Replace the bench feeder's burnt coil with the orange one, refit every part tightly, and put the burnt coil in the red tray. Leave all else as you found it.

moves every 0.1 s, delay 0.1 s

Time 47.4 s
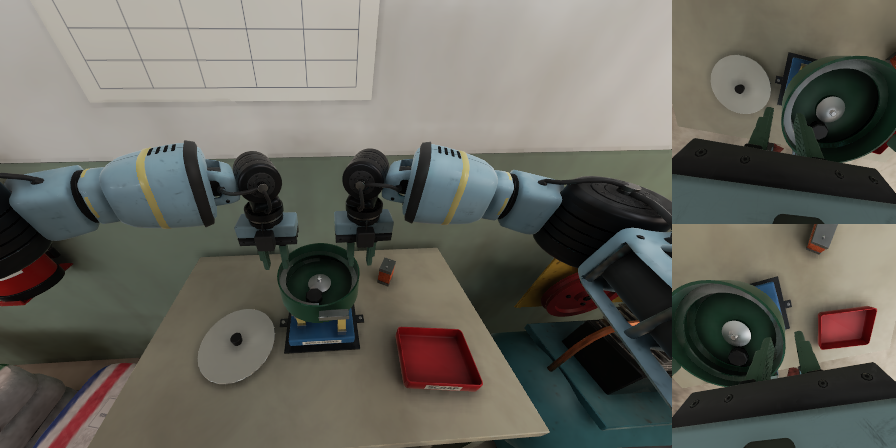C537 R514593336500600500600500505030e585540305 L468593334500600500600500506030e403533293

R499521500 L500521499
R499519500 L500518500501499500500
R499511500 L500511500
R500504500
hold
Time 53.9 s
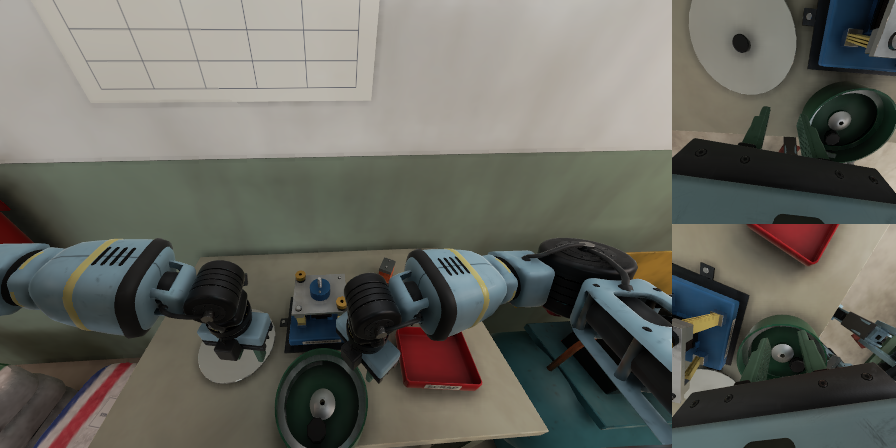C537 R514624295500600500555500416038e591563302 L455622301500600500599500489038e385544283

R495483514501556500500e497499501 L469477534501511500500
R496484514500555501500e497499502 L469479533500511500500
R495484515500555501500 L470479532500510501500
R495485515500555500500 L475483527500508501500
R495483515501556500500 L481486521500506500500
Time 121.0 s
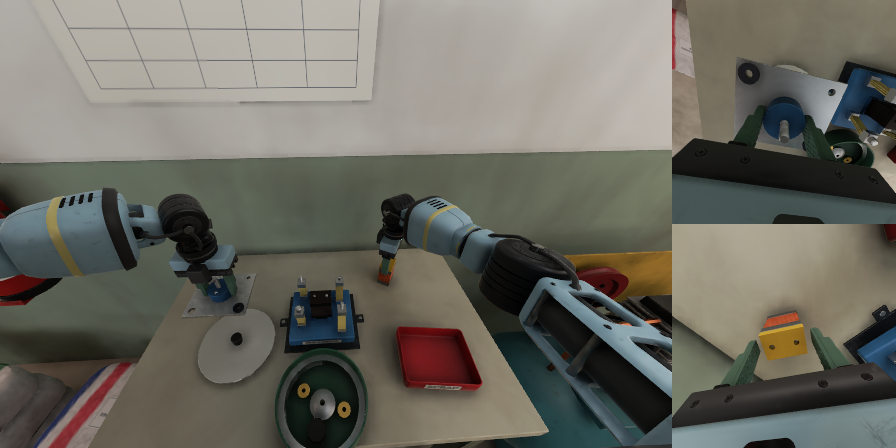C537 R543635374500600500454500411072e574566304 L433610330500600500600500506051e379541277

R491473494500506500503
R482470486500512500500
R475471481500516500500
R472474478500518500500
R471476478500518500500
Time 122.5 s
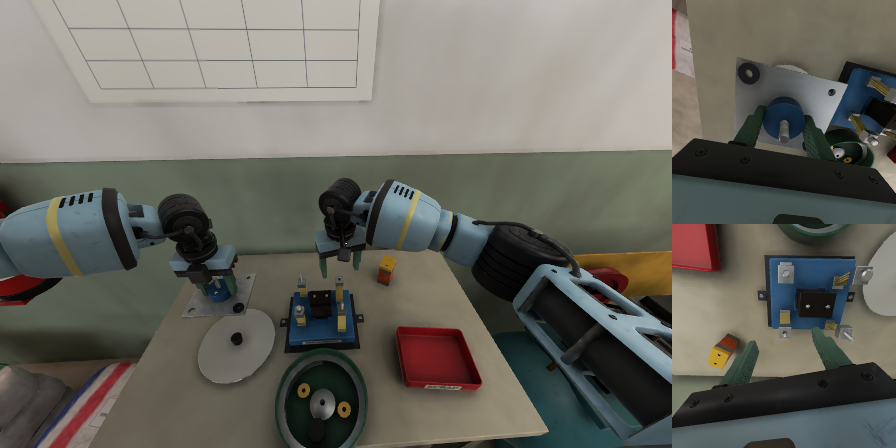C537 R502610343500600500404500474075e569560306 L433610330500600500600500506051e379541277

R476500482500513500500
R484500488500509500500
hold
hold
R501499500
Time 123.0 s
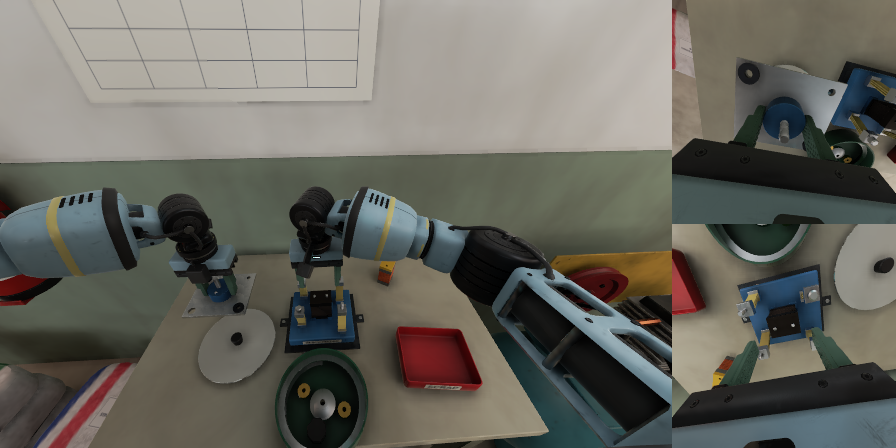C537 R491611335500600500400500494075e562562306 L433610330500600500600500506051e379541277

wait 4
R501499500
hold
hold
hold
R500510499
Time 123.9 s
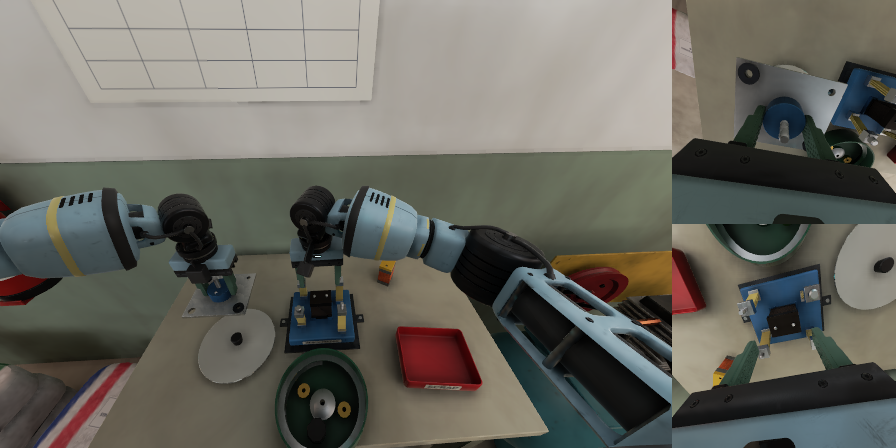C537 R491610335500600500400500493075e562561306 L433610330500600500600500506051e379541277

R500521499
R500532499
R501535500
R501533500
R500525499
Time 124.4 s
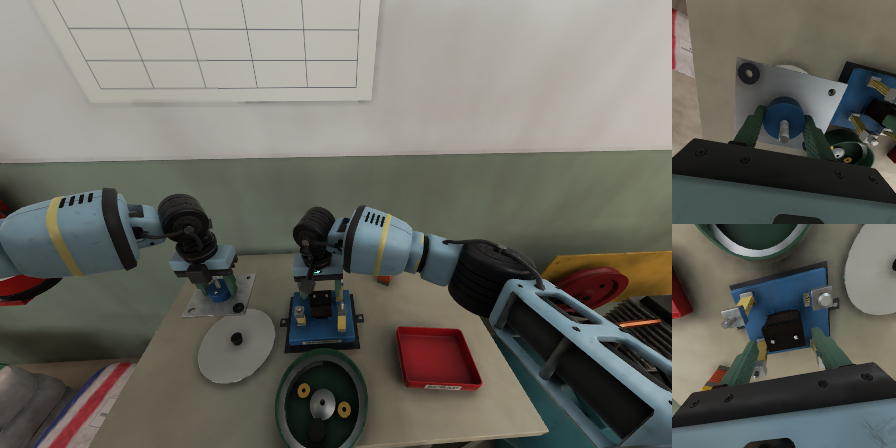C537 R491624335500600500400500494075e562567305 L433610330500600500600500506051e379541277

R500514499
hold
hold
R500500499500500500460
R500500499500500500460
R500500499500500500460
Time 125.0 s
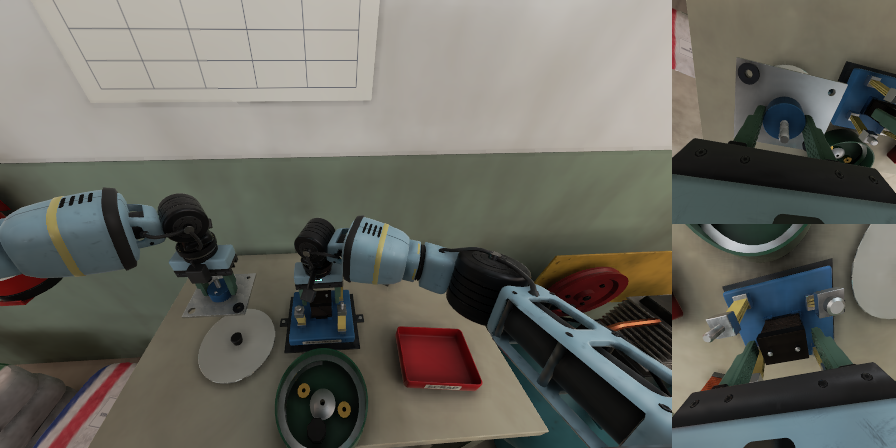C537 R491629335500600500400500494069e561571304 L433610330500600500600500506051e379541277

R501499500500500500460
R501499500500500500490
R501495500500500500490
R500490500500500500490
R500485500
R500484499
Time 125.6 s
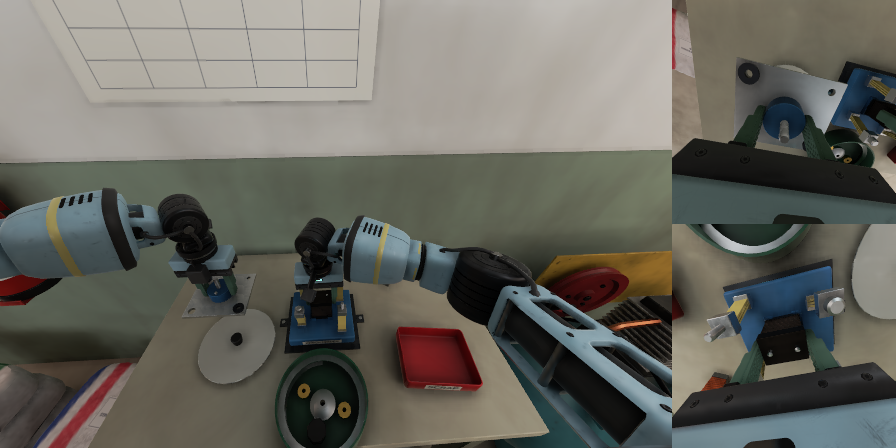C537 R491628335500600499400500494056e561570304 L433610329500600500600500506051e379541276

R500486499
hold
hold
hold
hold
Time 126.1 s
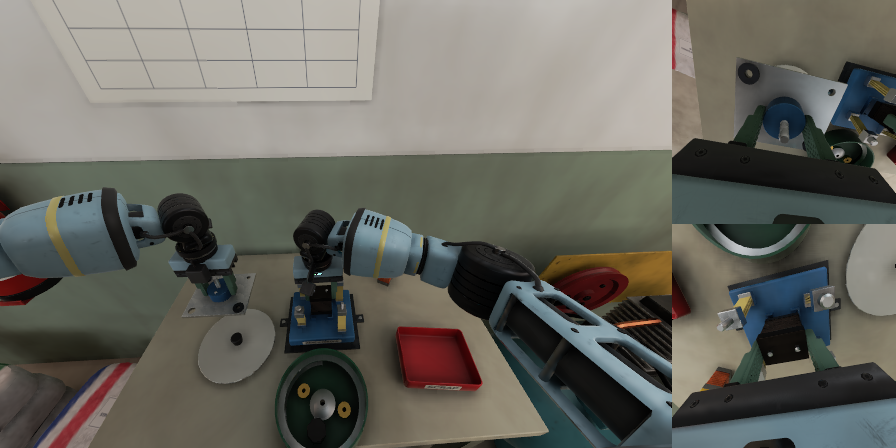C537 R491624335500600500400500494056e562568304 L433610330500600500600500506051e379541277

hold
R500485499
R500472499
R500457499
R502450499
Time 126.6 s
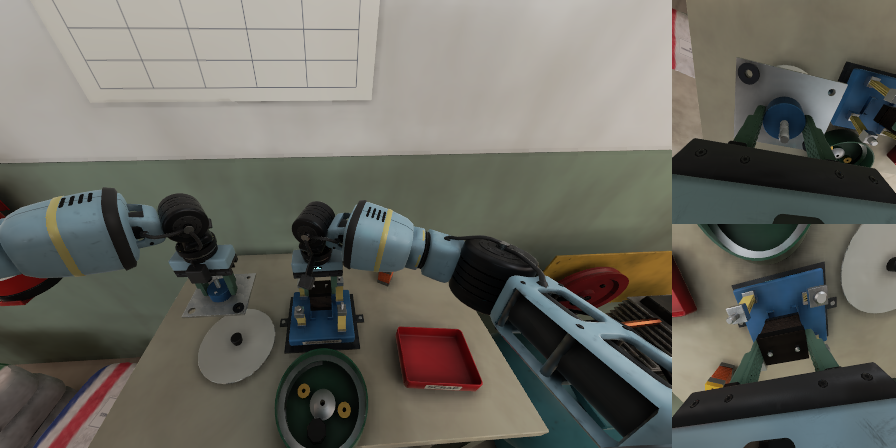C537 R491617335500600500400500493056e562566305 L433610330500600500600500506051e379541277

R510449501
R522455502
R538471504e535482501
R548487505500500501500e545489498
R554497506e549497494
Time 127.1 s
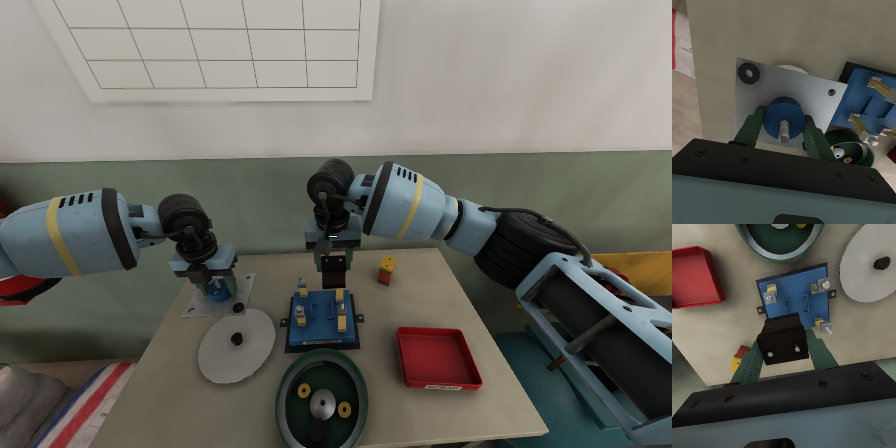C537 R502597336500600500400500493056e570554307 L433610330500600500600500506051e379541277

R552502505e545502491
R548512505e540506489
R544523504e535511487
R540532503e530515486
R536536503e526516486
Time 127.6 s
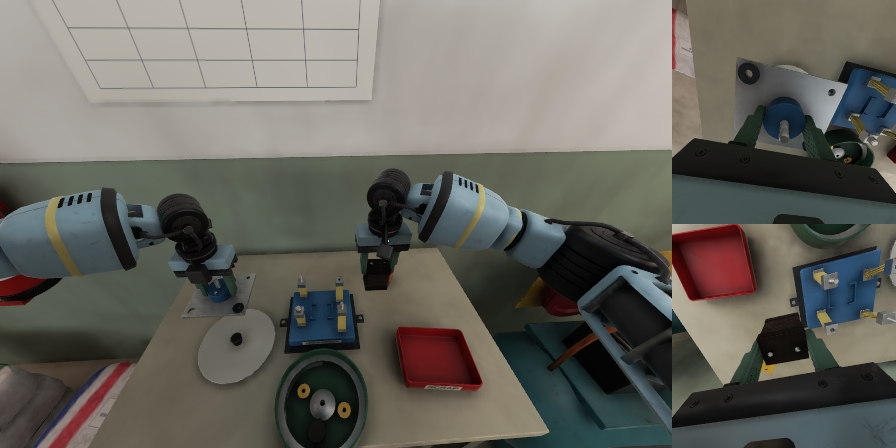C537 R528605339500600500400500493056e593557302 L433610330500600500600500506051e378541277

R532539503e522517487
R530541503e518517488
R523542502e512517490
R517543500e506518492
R509539499e500516495
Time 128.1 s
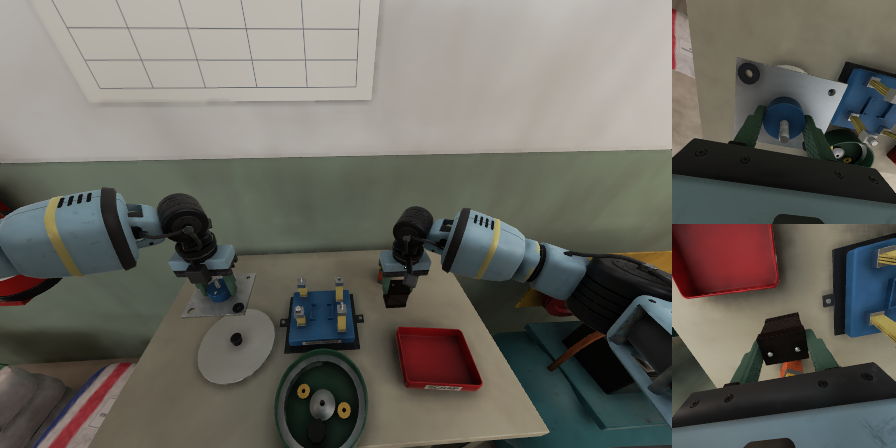C537 R543628341499600500400499493056e604566295 L433610329500600500600500506051e378541276

R502528500
R499516499
R500511499500500499519
hold
R501502498
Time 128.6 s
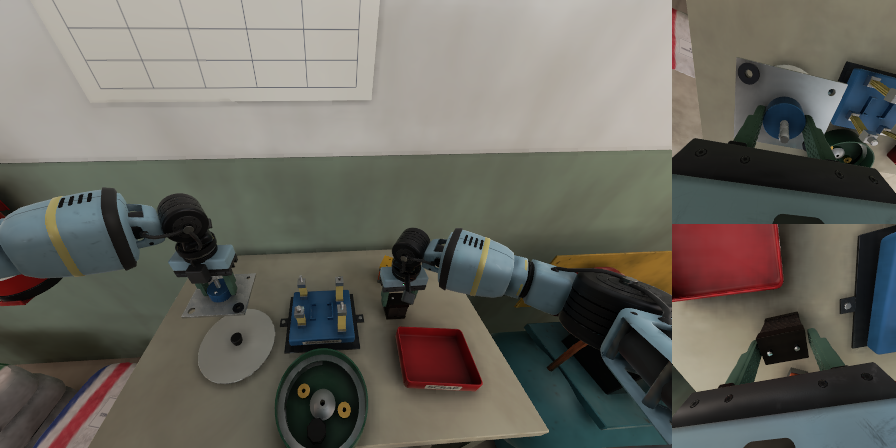C537 R544641342500600500400500493071e603572293 L433610330500600500600500506051e379541277

hold
hold
hold
hold
R500489500
R500477502500498501500
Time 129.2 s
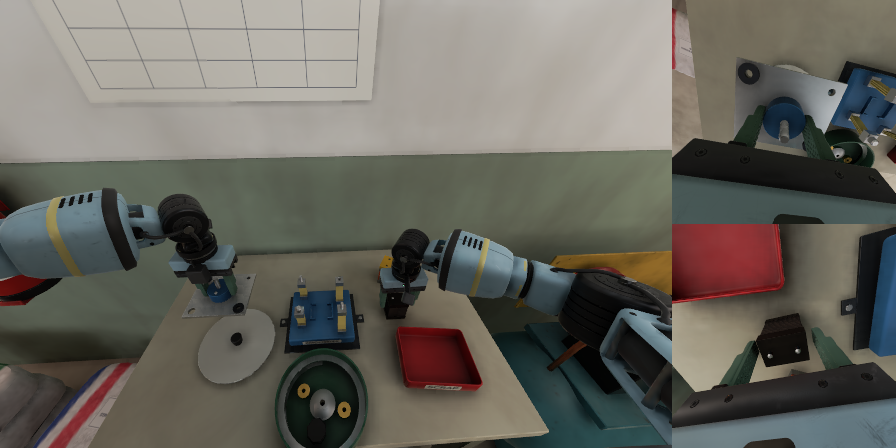C537 R544641341500600500400500493075e603573293 L433610330500600500600500506051e379541277

R500468512500489501500
R499468523500479500500
R498478535500469500500
R498491541500462500500
R499498542500460500500
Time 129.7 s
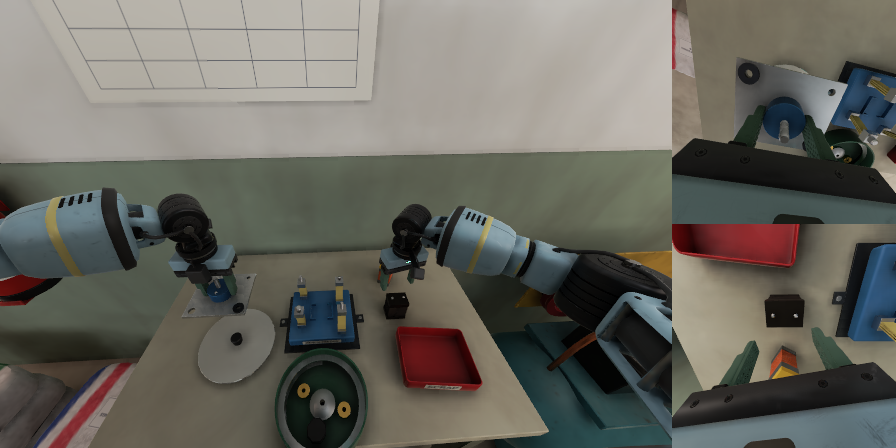C537 R544628351500600500406500466075e599566297 L433610330500600500600500506051e378541277

R499498543500460500500
R499499538500464500500
R499499531501471500500
R499500521501480500500
R500500509
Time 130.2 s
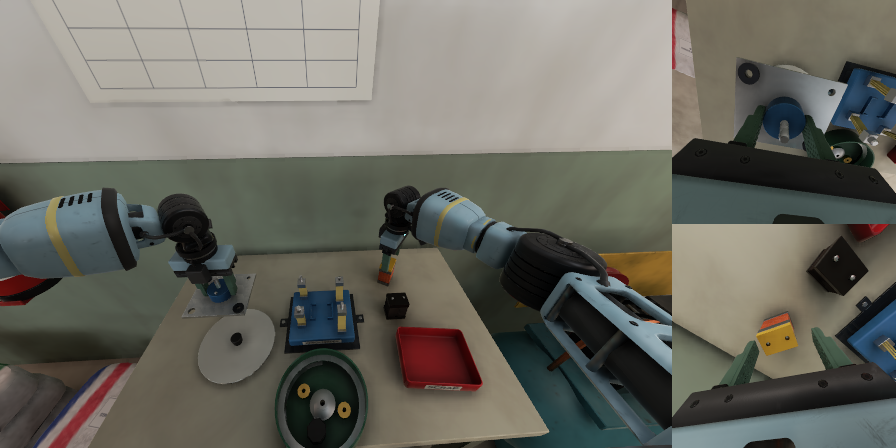C537 R543627371500600499447499415075e580563304 L433610330500600500600500506051e379541277

hold
R501499500
hold
hold
R500512500500499500500
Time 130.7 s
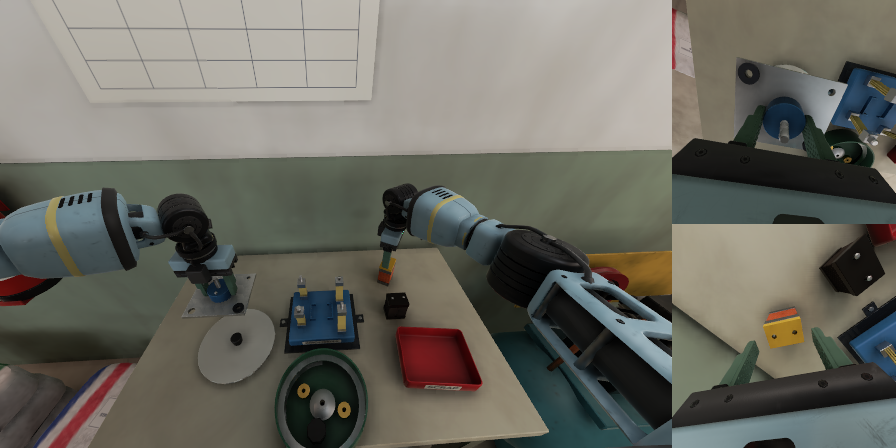C537 R543628374500600500454500411075e576562305 L433610330500600500600500506051e379541277

R500525500
R500531499
R500527500
R501517500
hold
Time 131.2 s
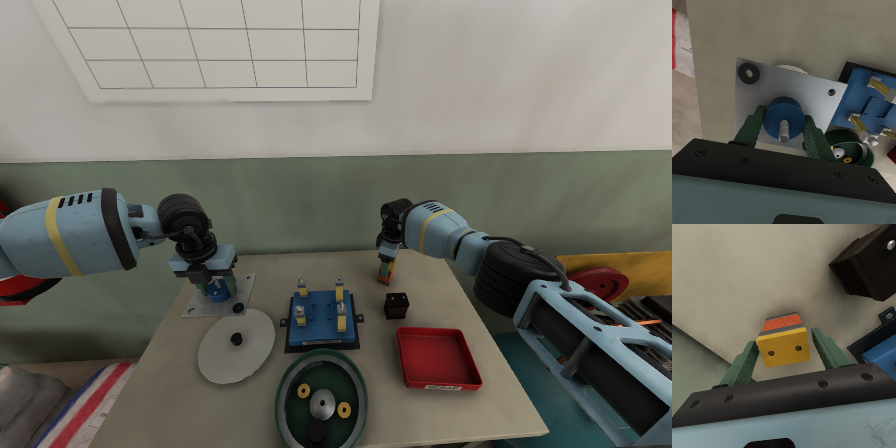C537 R543640374500600499455499411075e572567304 L433610330500600500600500506051e379541277

hold
R500499499500500500460
R500500499500500500460
R500500500500500500460
R501500500500500500460
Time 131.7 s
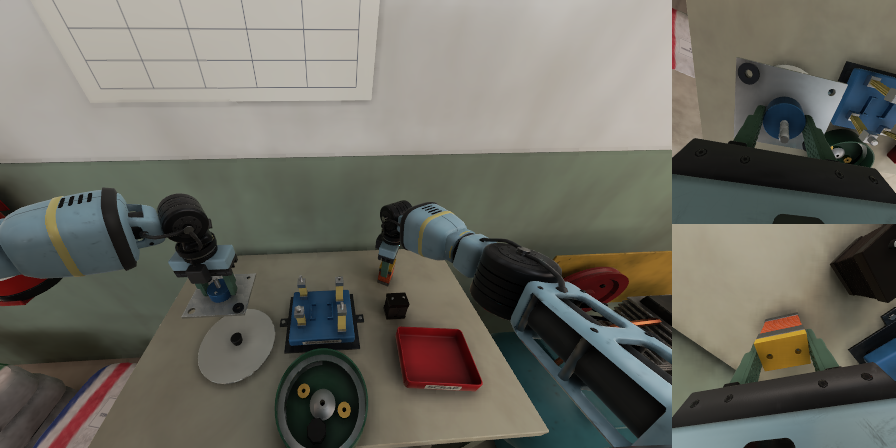C537 R543641374500600500455500411056e571568304 L433610330500600500600500506051e379541277

R501499500500500500490
R501495500500500500490
R501490500501500500490
R500485500
R499483500500500500500
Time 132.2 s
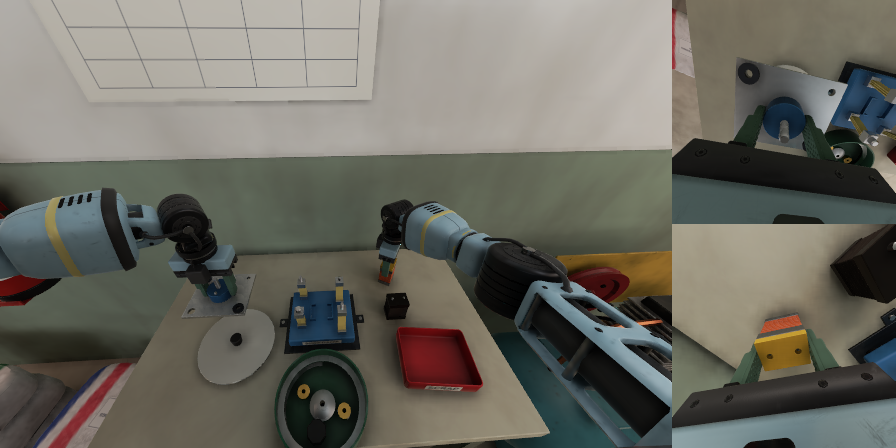C537 R543639374500600500455500411056e572568304 L433610329500600500600500506051e378541276

R499485499
hold
hold
hold
hold
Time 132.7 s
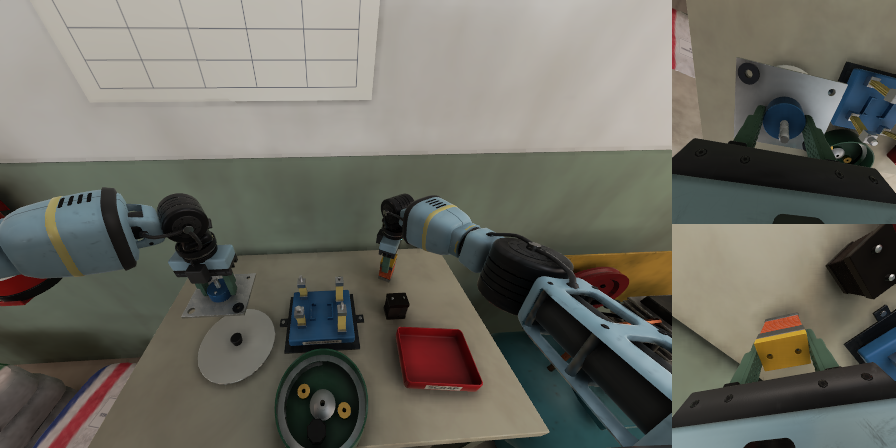C537 R543635374500600500455500411056e573566304 L433610329500600500600500506051e378541276

R500497499
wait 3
R494487494500504500500
R487476489500508500500
R479464485501512500500
R474459480501515500500
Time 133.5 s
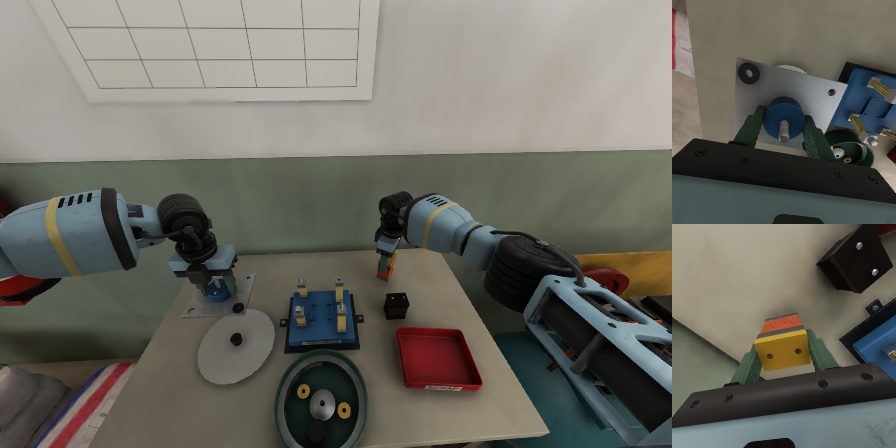C537 R540631372500600499450500413056e576564304 L433610329500600500600500506051e378541276

R470455477500517500500
R470456477500518500500
R469456477500518501500
R469457477500518501500
R466461474500518500500
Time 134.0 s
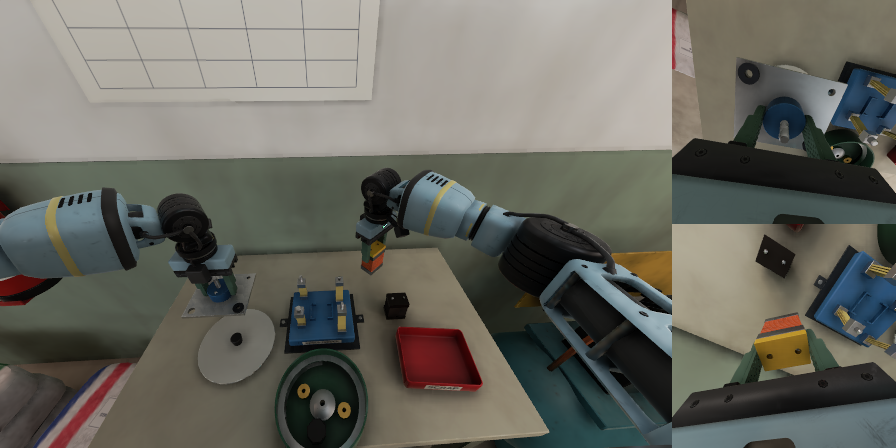C537 R526610361500600500426500433056e580556305 L433610330500600500600500506051e379541276

R462469472500518500500
R458481469500518500500
R455490467500519500500
R455496466501519500500
R458501468501518500500
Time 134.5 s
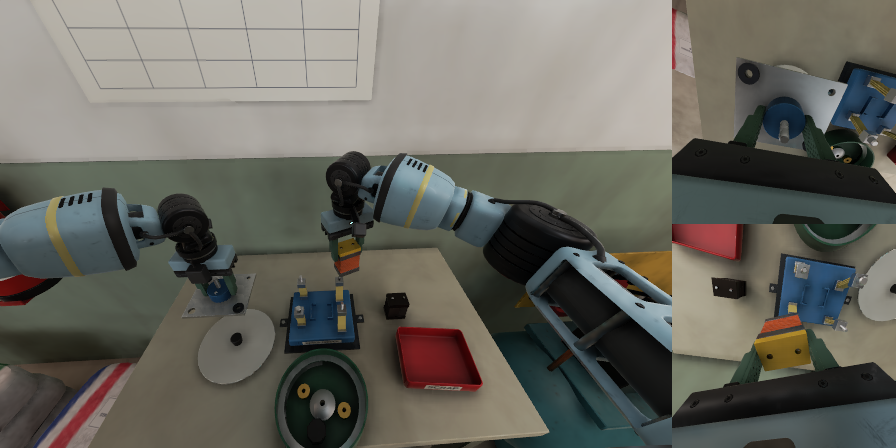C537 R505598346500600500408500461056e571551307 L433610329500600500600500506051e379541276

R469516476500518500500
R481533484500517500500
R492547493500513500500
R498549497500507501500
R501542499500503500500
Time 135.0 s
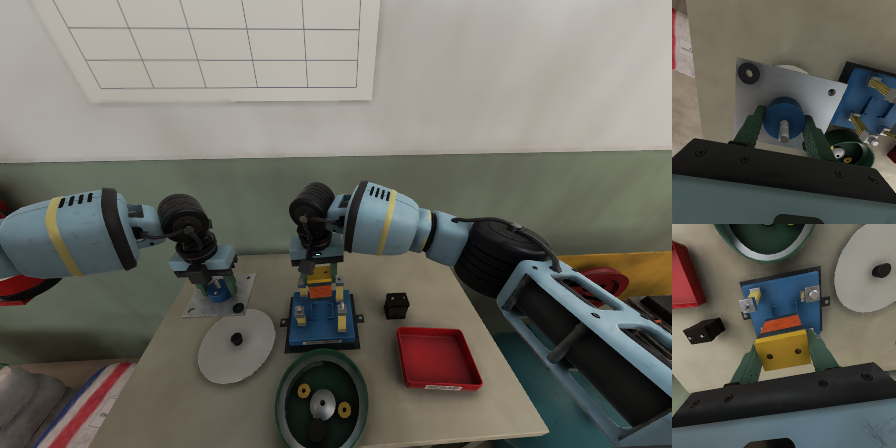C537 R491611335500600500400500491056e562559306 L433610329500600500600500506051e379541277

R501530499
R500515499
hold
hold
hold
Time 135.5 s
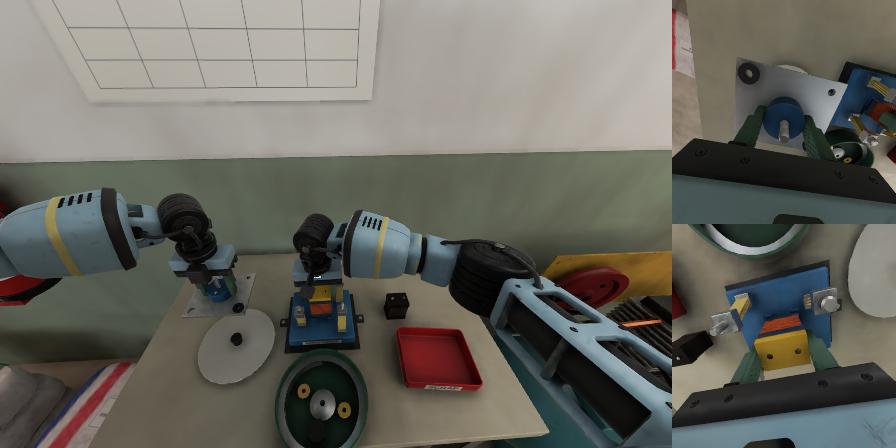C537 R490626335500600500400500493056e561567305 L433610330500600500600500506051e379541276

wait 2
R501497500
R501499500
R501504499
R501508499
R501506500
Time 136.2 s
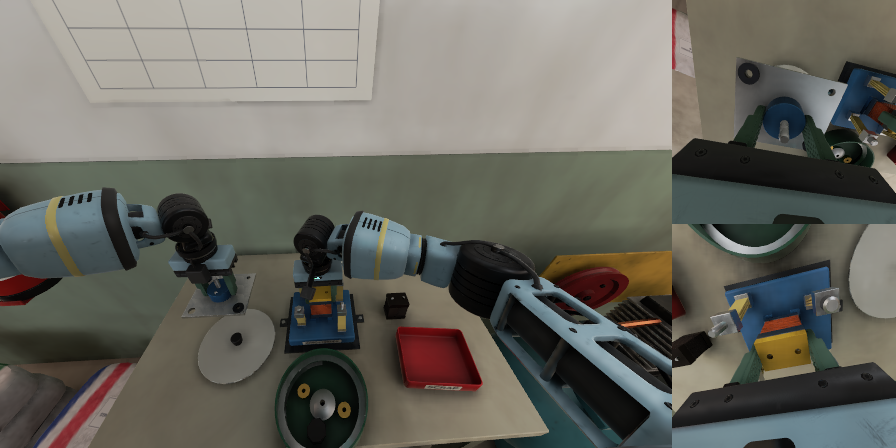C537 R491628335500600500400500493056e561567305 L433610330500600500600500506051e379541277

hold
hold
R501501499500500500519
hold
hold
hold
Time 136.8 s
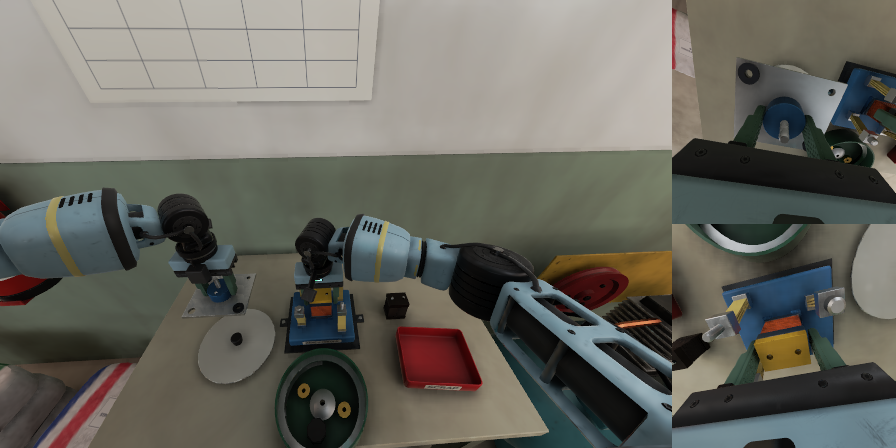C537 R491629335500600499400499493073e562568305 L433610330500600500600500506051e379541277

R500493500
R500481500
R502466498501496500500
R505455496500489500500
R512458493500476500464
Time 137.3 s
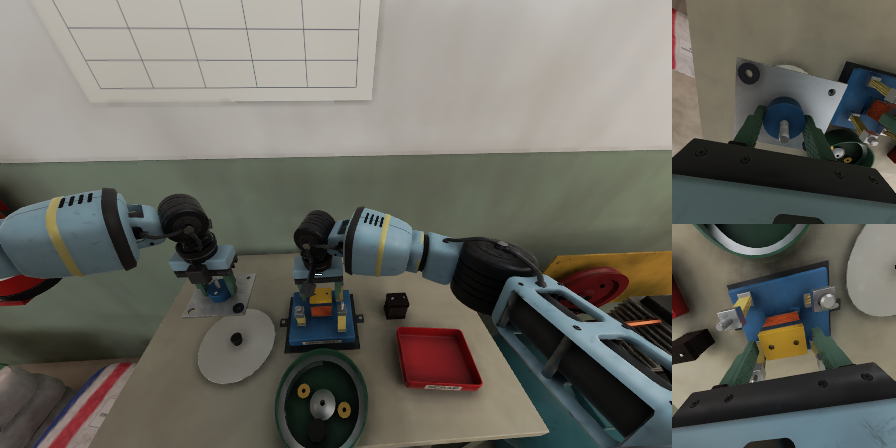C537 R491622335500600500400500491075e563565305 L433610330500600500600500506051e379541277

R520476489499460500500
R525491486499450500500
R526497486499446500500
R526499486500446500500 L507495501
R526500485500446499500 L518495502
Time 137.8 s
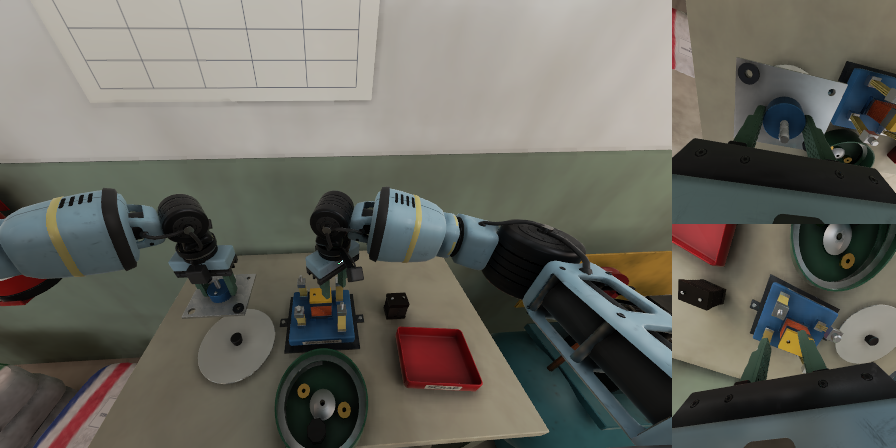C537 R501610329500600500431500427039e575558306 L433610329500600500600500506051e378541277

R526500485499445499500 L534495503
R526500486499445500500 L546495504
R527499486499446500500 L553495504e535497527
R527499485499446500500 L555496505e539497527
R526499485499446500500 L554496505e541498525
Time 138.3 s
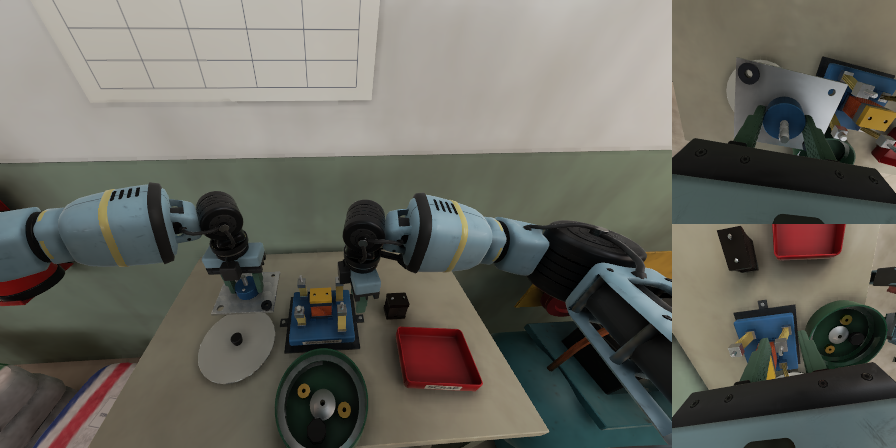C537 R515610322500600500525500403039e590556303 L451610331500600500600500506051e390541287

R525500485500445499500 L554498505e543500523
R525500486500445499500 L553497505e544500520
R526500486499446500500 L554496504e546501517
R526500485499446500500 L548496504e543501513
R526500485500446500500 L539496503e535501509
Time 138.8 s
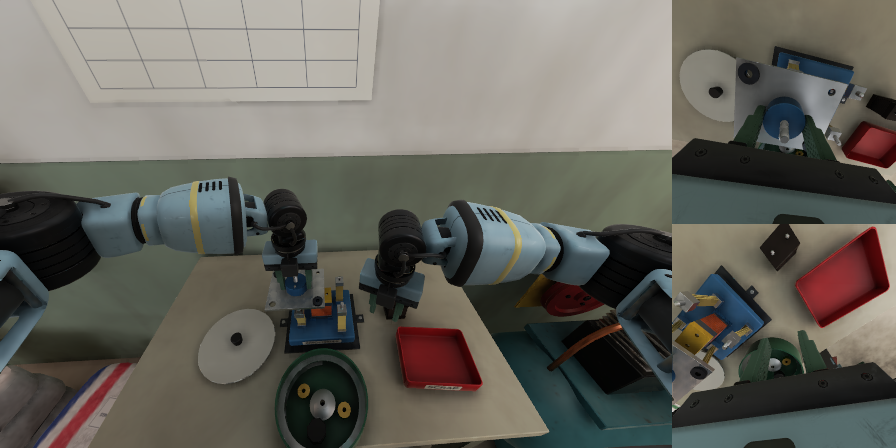C537 R529610314500600500595500469039e604554297 L480610334500600500600500506051e414542298

R525500486499445499500 L524497502e522500506
R525500486499445499500 L510497500e510499503
R523499487500451499500 Le502498500
R518499489500461500500
R512500493499474500500
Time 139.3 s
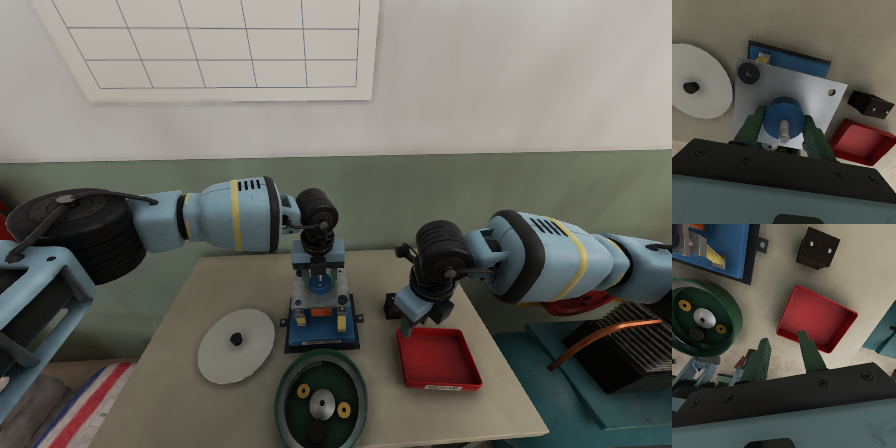C537 R542610307500600500579500562039e617552288 L492610335500600500600500506051e424542301

hold
R501500499500497500500
hold
hold
hold
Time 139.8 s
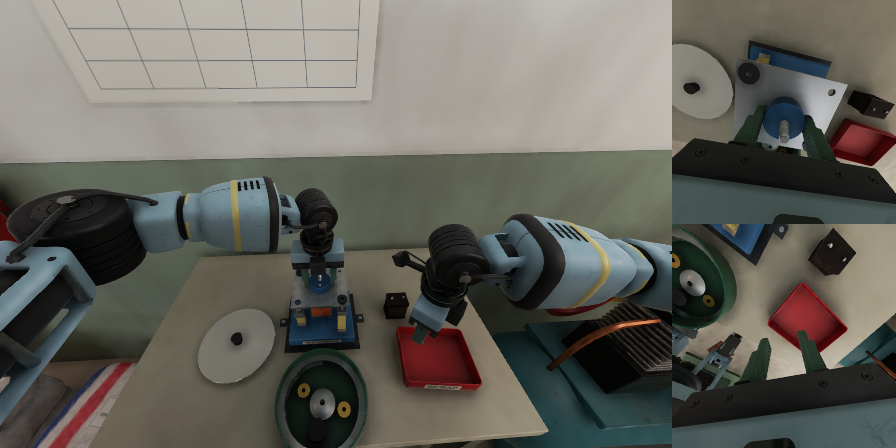C537 R545611305500600500562500578039e620552286 L492611335500600500600500506051e424543301

hold
L500495500
hold
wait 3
L500498499
L500502499
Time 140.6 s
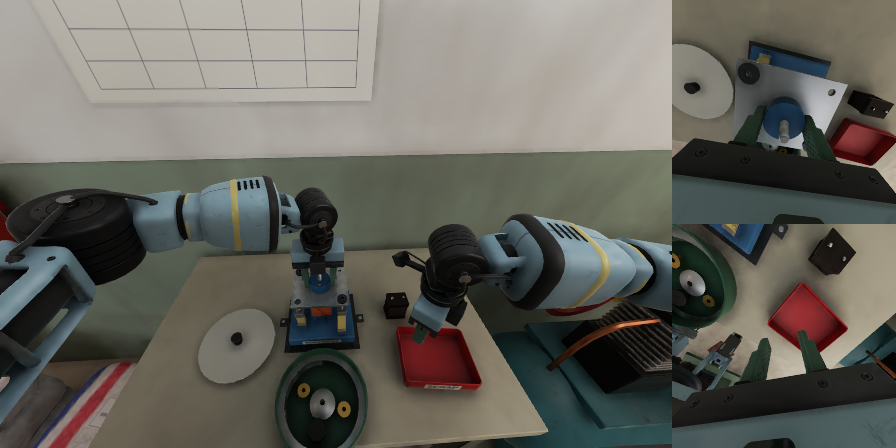C537 R545611305500600500562500578039e620552286 L492610336500600500600500506051e424543301

L500505499
L500502500
L500498500
hold
hold
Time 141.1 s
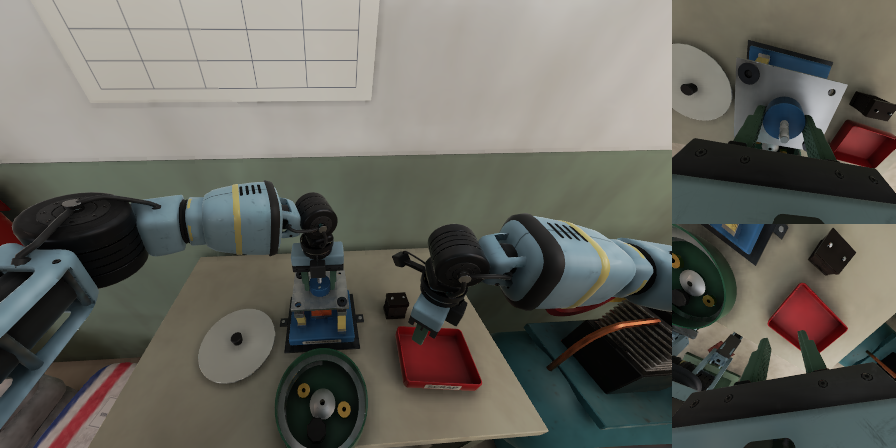C537 R545611305500600500562500578039e620552286 L492613335500600500600500506051e424544301

hold
L500498499
L500501499
L500504499
L501505500
L501505500
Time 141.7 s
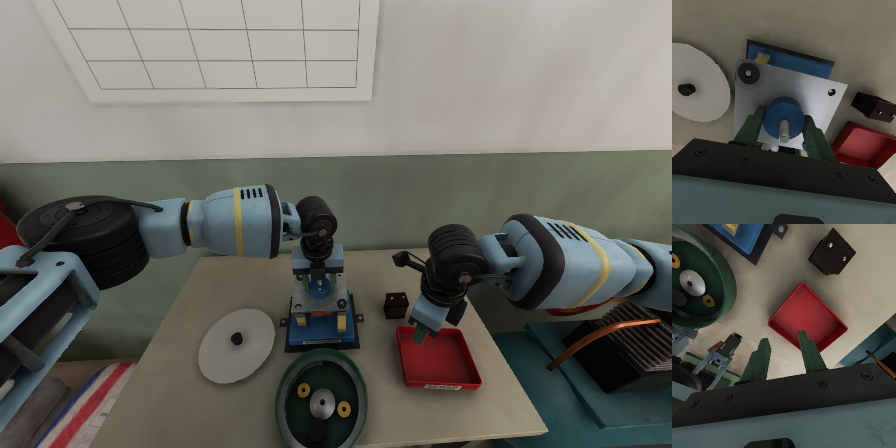C537 R545611305500600500562500578039e620552286 L491615335500600500600500506051e424545301

L500502500
hold
hold
L500500499500500500518
hold
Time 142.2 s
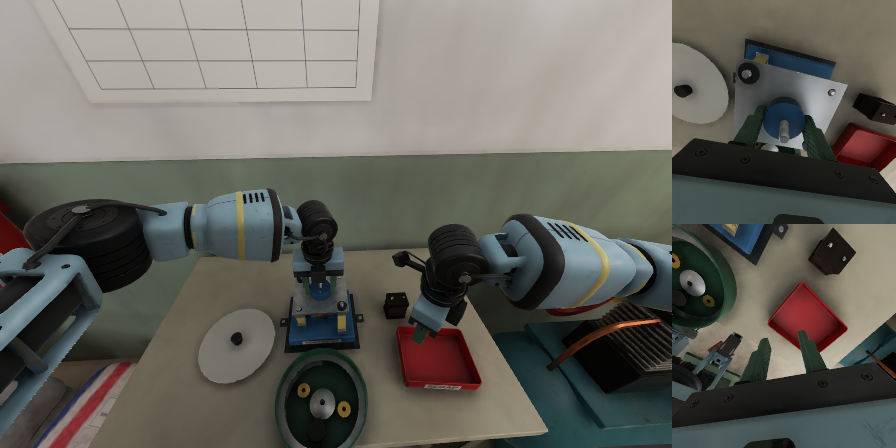C537 R545611305500600500562500578039e620552286 L492617336500600500600500506053e424546301

R500500500
hold
L500493500
L500480500
L499467497500494500470
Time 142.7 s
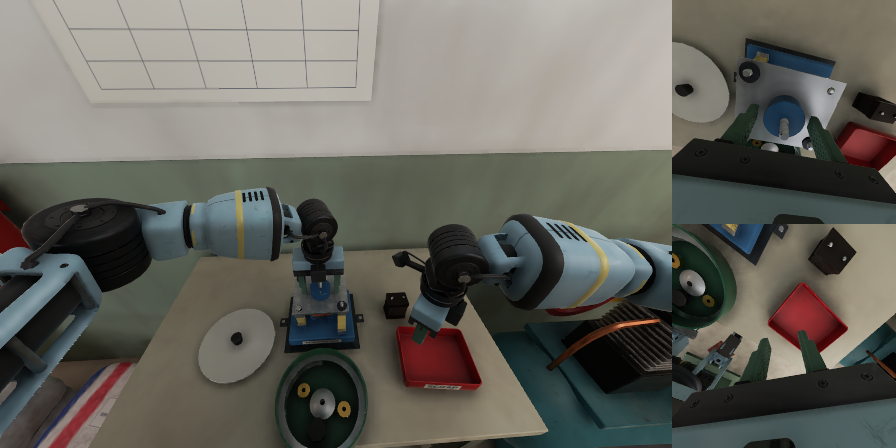C537 R545611305500600500562500578039e620552286 L492615335500600500600500506069e424546301

L498459491500482500500e493473498
L497464483500468500500
L495481477500457500500
L495494475500451500500
L495500475499449500500
